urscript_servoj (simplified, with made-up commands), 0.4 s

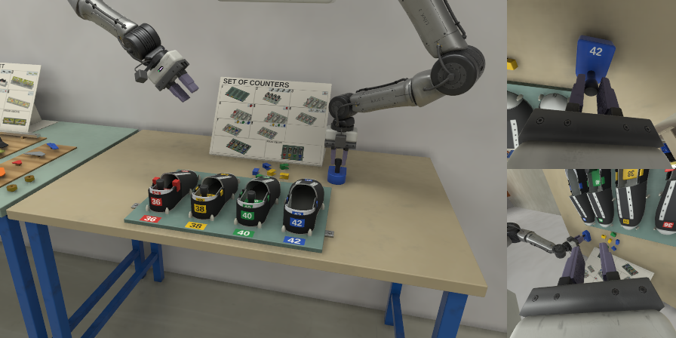R joints -5 77 -57 140 60 -28 48, 160 -204 308, 0 70 -71, 0 -71 -70, 27. L joints 12 41 -123 110 -11 -69 -62, -62 204 76, -1 0 -100, 0 100 0, 23. Torso joints 611. Base. Camera 1134 217 538, -89 -22 -39, -24 97 2
right: servoj([-0.0900, 1.3475, -0.9911, 2.4512, 1.0558, -0.4951, 0.8368])
right: rq_move(181)
left: servoj([0.2027, 0.7137, -2.1404, 1.9262, -0.1838, -1.2110, -1.0801])
left: rq_move(194)
set_torso([0.611])
set_base([0.000, 0.000, 0.0000])

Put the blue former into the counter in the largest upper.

right: servoj([-0.0911, 1.3471, -0.9911, 2.4517, 1.0532, -0.4948, 0.8382])
left: servoj([0.2035, 0.7177, -2.1412, 1.9371, -0.1847, -1.2183, -1.0818])
left: rq_move(254)
